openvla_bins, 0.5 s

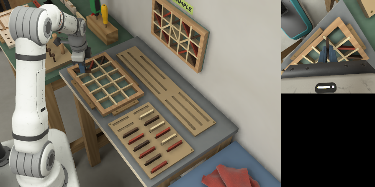R -250 -106 1420, 0 66 75, 4 -75 66, 7. Camera 1049, 0 -66 -75

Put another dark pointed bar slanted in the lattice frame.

113 119 149 128 144 145 0
